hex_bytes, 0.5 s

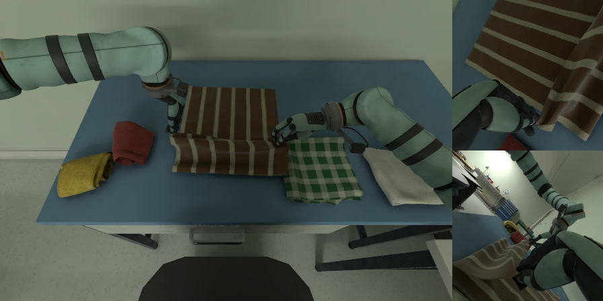R 131 431 287, -54 84 -4, -84 -54 -4, 0, tips 10 36 104, 18 38 104, 2 43 106. L -138 425 316, -18 81 -56, -25 -59 -76, 0, tips 11 -45 102, 19 -44 106, 4 -32 100. Base. Head 0 48. Camera 1298, 0 86 52, 100 0 0

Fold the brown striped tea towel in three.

6A97598737C181D7C7FFF8008008008008008008008008007C06347D064187177EFFF800800800800800800800800800800800800800800
